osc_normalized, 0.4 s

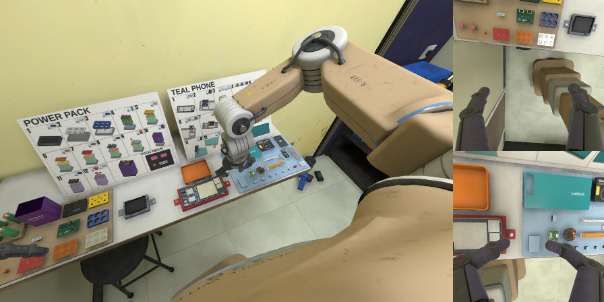R 381 -254 71, 20 -16 -97, -16 -98 12, 54, tips 0 -37 137, 0 34 134. L 328 308 235, 0 0 -100, 0 -100 0, 126, tips 0 75 146, 0 -74 147. Base. Head -30 50. Camera 85 -39 620, 55 -33 -77, -51 -86 0

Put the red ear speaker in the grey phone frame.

[-0.196, -0.689, -0.061, 0.077, -0.101, 0.029, 0.51, 0.000, 0.050, -0.020, 0.000, -0.079, -0.013, -0.001, -0.003, 0.001, 0.000, 0.000, 0.000, -1.00, 0.000, 0.000, 0.000, 0.000, 0.000, 0.000, 0.000, 0.000, 0.000, 0.000, 0.000]
